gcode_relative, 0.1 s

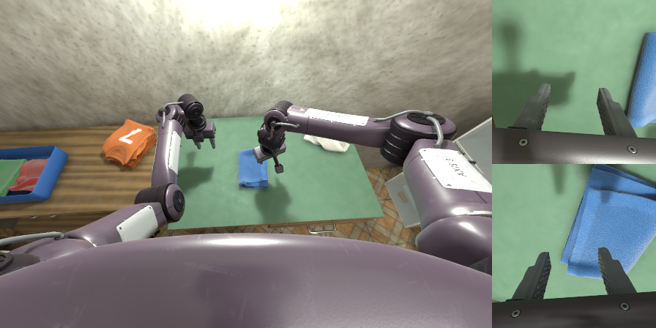R 518 -90 132, 23 -6 -97, -36 92 -14, 52. L 578 168 138, -4 -7 -100, -1 -100 7, 52. Base. Head 0 60. Camera 124 0 778, 50 0 -87, 0 -100 0

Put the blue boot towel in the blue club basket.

T1 G91 G1 X-5.8 Y3.2 Z0.4 A0.6 B-0.6 C-3.3 S52.1
